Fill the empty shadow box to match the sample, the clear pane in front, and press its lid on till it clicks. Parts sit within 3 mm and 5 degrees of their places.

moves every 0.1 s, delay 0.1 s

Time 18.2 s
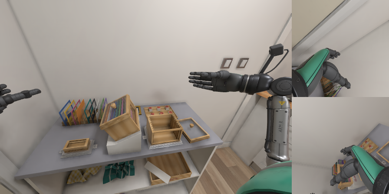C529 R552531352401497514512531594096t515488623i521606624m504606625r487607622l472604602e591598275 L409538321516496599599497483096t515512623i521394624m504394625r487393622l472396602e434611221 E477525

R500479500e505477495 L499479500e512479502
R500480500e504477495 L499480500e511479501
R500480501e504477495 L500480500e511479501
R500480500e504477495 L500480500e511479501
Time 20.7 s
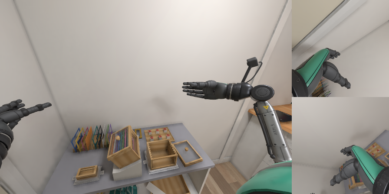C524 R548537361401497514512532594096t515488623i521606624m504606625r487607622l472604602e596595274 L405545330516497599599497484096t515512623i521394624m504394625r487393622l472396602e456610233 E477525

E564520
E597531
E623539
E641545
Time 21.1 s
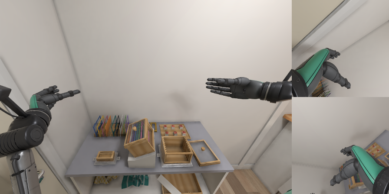C528 R577535348407497536533532589096t515488623i521606624m504606625r487607622l472604602e604593252 L430543350537497593593497462096t515512623i521394624m504394625r487393622l472396602e458608244 E489529

E647547
E641545
E624539
E597530
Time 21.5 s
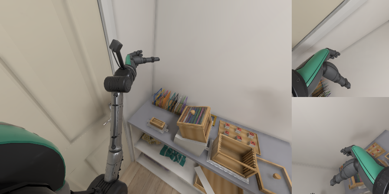C540 R633531283445497583578532553096t515488623i521606624m504606625r487607622l472604602e600589189 L514538370584497554554497416096t515512623i521394624m504394625r487393622l472396602e476604267 E525540

E562519
hold
hold
hold
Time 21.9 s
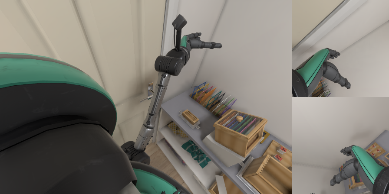C546 R644529238476497597592532524096t515488623i521606624m504606625r487607622l472604602e581587160 L561536358597497522522497403096t515512623i521394624m504394625r487393622l472396602e490602275 E544546

hold
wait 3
B500500497
B501501489
B501503480
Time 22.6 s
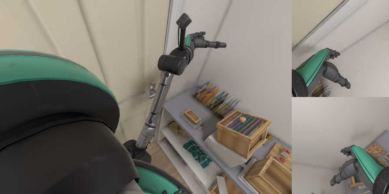C546 R644529236477497597592532523096t515488623i521606624m504606625r487607622l472604602e580587159 L562536358598497521521497402096t515512623i521394624m504394625r487393622l472396602e491602275 E545546

B502504470
B502504461
B503505452
B503506445
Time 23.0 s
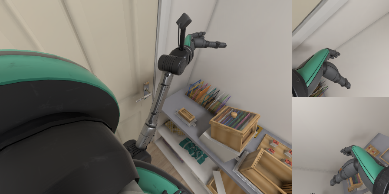C546 R644529236477497597592532523096t515488623i521606624m504606625r487607622l472604602e580587159 L562536358598497521521497402096t515512623i521394624m504394625r487393622l472396602e491602275 E545546

B504507438
B504508432
B505508427
B505508423
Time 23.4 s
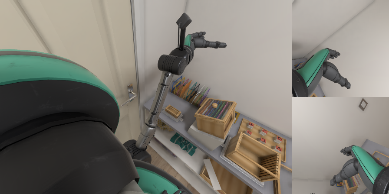C546 R644529236477497597592532523096t515488623i521606624m504606625r487607622l472604602e580587159 L562536358598497521521497402096t515512623i521394624m504394625r487393622l472396602e491602275 E545546

B505509420
B505509419
B505509420
B505509421
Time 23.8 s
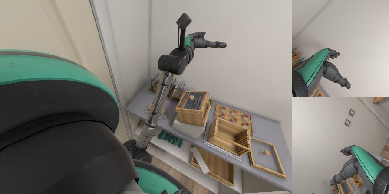C546 R644529236477497597592532523096t515488623i521606624m504606625r487607622l472604602e580587159 L562536358598497521521497402096t515512623i521394624m504394625r487393622l472396602e491602275 E545546

B505508424
B504508427
B504508432
B504507438
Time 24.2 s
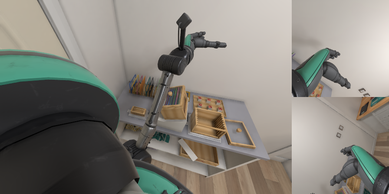C546 R644529236477497597592532523096t515488623i521606624m504606625r487607622l472604602e580587159 L562536358598497521521497402096t515512623i521394624m504394625r487393622l472396602e491602275 E545546

B503506445
B503505453
B503504461
B502503470
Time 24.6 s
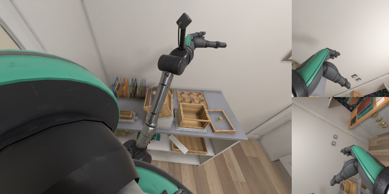C546 R644529236477497597592532523096t515488623i521606624m504606625r487607622l472604602e580587159 L562536358598497521521497402096t515512623i521394624m504394625r487393622l472396602e491602275 E545546

B501502480
B500501490
hold
hold
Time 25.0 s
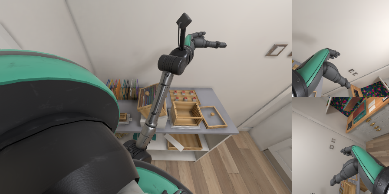C546 R644529236477497597592532523096t515488623i521606624m504606625r487607622l472604602e580587159 L562536358598497521521497402096t515512623i521394624m504394625r487393622l472396602e491602275 E545546

hold
hold
hold
Li499500500m500508500r500503501
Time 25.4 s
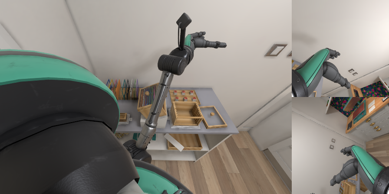C546 R644529236477497597592532523096t515488623i521606624m504606625r487607622l472604602e580587159 L562536358598497521521497402096t515512623i521394624m504394625r487393622l472396602e491602275 E545546

Li497500500m500530494r500525500l501510505
Li495500500m501552474r501555484l504540505
Li495500500m502550454r502558458l507562483
Lm502528458r502536448l506550456
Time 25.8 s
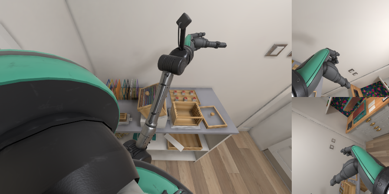C546 R644529236477497597592532523096t515488623i521606624m504606625r487607622l472604602e580587159 L562536358598497521521497402080t515512623i517395624m505440608r488438613l475425609e491602275 E545546

Lr501511463l503522457
Ll500501477
Lr500499497l500499492
Lr500500499l500499497
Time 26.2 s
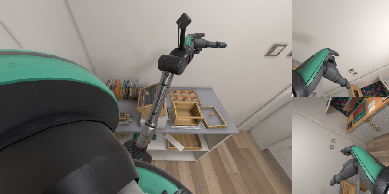C546 R644529236477497597592532523096t515488623i521606624m504606625r487607622l472604602e580587159 L562536358598497521521497402072t515512623i515395624m506456575r490460567l478461563e491602275 E545546

hold
Ll501500499
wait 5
L499500500t500496501i500510502e496501503
Lt500490502i500516502e493502506
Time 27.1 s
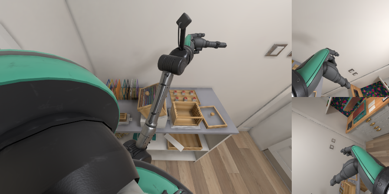C546 R644529236477497597592532523096t515488623i521606624m504606625r487607622l472604602e580587159 L562536358598497521521497402071t515512623i515395624m506456575r490460566l479461560e491602275 E545546

L499500501t500489501i500515501
Lt500487500i500511500
Lt500490500i500511500
Lt500489500i500511500
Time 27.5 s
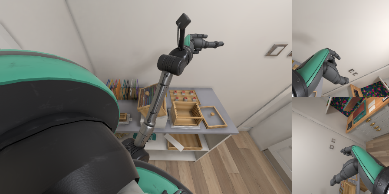C546 R644529236477497597592532523096t515488623i521606624m504606625r487607622l472604602e580587159 L562536358598497521521497402047t515497625i515414626m506456575r490460566l479461560e489602277 E545546

Lt500489500i500511500
Lt500490500i500512500
L500502501500500501500t500490500i500513500
L501506503501500504500t500491500i501513500
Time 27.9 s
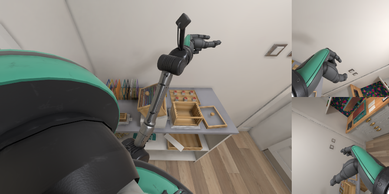C546 R644529236477497597592532523096t515488623i521606624m504606625r487607622l472604602e580587159 L562536358598497521521497402027t515485625i515429626m506456575r490460566l479461560e489602277 E545546

L503512506503501508500t500490500i500507500e497501505
L503517510504501512500t500489500i500504500e497501507
L503522513505501515500t500494499i500503499e495501510
L503527516506502519500t501489497i502513496m500500498r500499499l500500498e493500513
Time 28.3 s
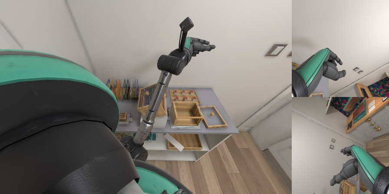C546 R644529236477497597592532523096t515488623i521606624m504606625r487607622l472604602e580587159 L563543361597510520520504402010t515472625i515439626m506456575r490460566l479461560e488602279 E545546

L501533520507503522500t500497500i500500499m499500500r501500500l500500499e492500515
L498537523508504524500t499498501i499496501e491500516
L494540526508505527500t499503501i499496502m500500501e490499518
L489542528509506529500t501489496i502511496m501500498r500500498l500500499e488498521
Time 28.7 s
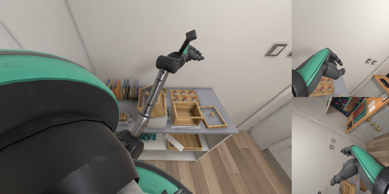C546 R644529236477497597592532523096t515488623i521606624m504606625r487607622l472604602e580587159 L563559370590540518510521403004t515468624i516441625m506456575r491460566l479461559e484603285 E545546

L483543531509507530500t500499500i500499500m501500500r499500500l500500501e487497522
L477544533509509531500l500500501e486496523
L470542534509511531500m500500501r500500501e485495524
L464540535508512530500e484494524
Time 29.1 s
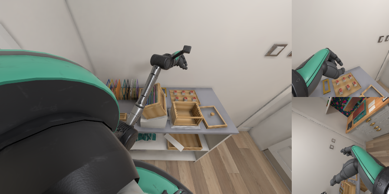C546 R644529236477497597592532523096t515488623i521606624m504606625r487607622l472604602e580587159 L554580384566574515485533407002t515466624i516441625m507456574r490460566l478461560e479601295 E545546

L459537535508514530500e484492524
L454531534508516528500e483490524
L449527533508517526500e482489524
L446522532507518524500e482488523
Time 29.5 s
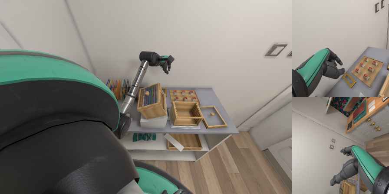C546 R644529236477497597592532523096t515488623i521606624m504606625r487607622l472604602e580587159 L534596399533593514451529418003t515467624i516440625m507456574r490460566l478461560e472598305 E545546

L445516530507518522500e482486523
L445510527507519520500e482486521
L445506524507520517500e482485520
L444502521507520514500e481485518
